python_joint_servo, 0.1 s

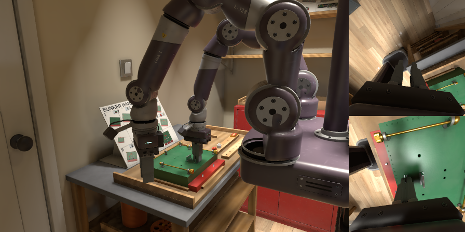R joints -18 24 43 96 0 18 108, 385 -85 85, 0 0 -100, 100 0 0, 3. L joints 16 -3 49 103 0 30 -147, 345 273 180, 0 0 -100, 76 -64 0, 22. Torso joints 775. Base. Camera -58 747 494, 53 -81 -24, -84 -54 -3
right.servo_j([-0.313, 0.411, 0.747, 1.668, -0.009, 0.314, 1.888])
right.gripper.move(0.003)
left.servo_j([0.286, -0.052, 0.864, 1.806, 0.001, 0.524, -2.558])
left.gripper.move(0.022)
torso.move(0.775)
base.move(0.000, 0.000, 0.000)

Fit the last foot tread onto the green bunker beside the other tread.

right.servo_j([-0.311, 0.415, 0.750, 1.666, -0.007, 0.308, 1.886])
right.gripper.move(0.000)
left.servo_j([0.286, -0.050, 0.863, 1.804, 0.001, 0.525, -2.557])
